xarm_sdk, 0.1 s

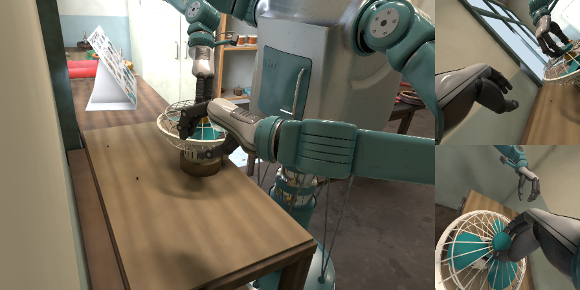R 375 2 189, 0 1 -100, 46 89 1, 45, tips 16 12 125, 21 71 126, 4 73 125. L 490 213 205, 35 -60 -72, -36 62 -70, 28, tips 15 -25 125, 21 -68 125, 4 -69 125. Base. Camera 684 630 440, -44 -77 -46, -89 46 6
right.set_servo_cartesian([375.5, 2.1, 188.8, 179.2, -0.3, 152.4])
right.set_gripper_position(397)
right.move_thumb(15.9, 12.2, 124.6)
right.move_index(21.1, 71.4, 125.5)
right.move_middle(4.1, 72.7, 125.3)
left.set_servo_cartesian([490.2, 212.9, 205.3, -135.9, -0.1, -150.0])
left.set_gripper_position(250)
left.move_thumb(15.2, -25.2, 124.6)
left.move_index(21.1, -68.4, 125.1)
left.move_middle(4.1, -68.5, 125.0)
base.move(0.0, 0.0, 0.0)

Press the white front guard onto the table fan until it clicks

right.set_servo_cartesian([375.8, 0.9, 190.6, 179.1, -0.4, 152.6])
right.set_gripper_position(269)
right.move_thumb(15.4, 31.1, 122.5)
right.move_index(20.6, 57.9, 122.5)
right.move_middle(4.3, 70.5, 125.1)
left.set_servo_cartesian([490.3, 213.2, 205.8, -135.9, -0.1, -150.0])
left.set_gripper_position(252)
left.move_thumb(15.4, -25.4, 124.6)
left.move_index(21.1, -68.2, 125.1)
left.move_middle(4.2, -68.3, 125.0)
base.move(-0.1, -0.2, 0.0)
